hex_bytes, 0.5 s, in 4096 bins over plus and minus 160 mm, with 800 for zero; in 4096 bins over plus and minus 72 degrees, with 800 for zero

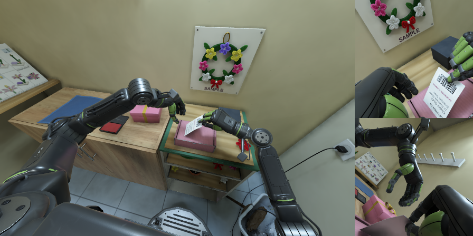R 109 390 362, -63 58 51, -57 -80 20, 0, tips 15 40 123, 17 51 125, 7 45 63, -10 42 56, -22 42 51. L 11 374 378, 33 94 -10, -45 6 -89, 40, tips 15 -19 124, 21 -74 125, 4 -75 125, -13 -75 121, -28 -77 109. Base. Camera 1345, 0 71 70, 100 0 0

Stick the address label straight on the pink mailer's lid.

7EB69E804800800800FFF80080080080080080080080080080080080080080080080080080080080080095C800800800800800800800800800800800800800800800800800800
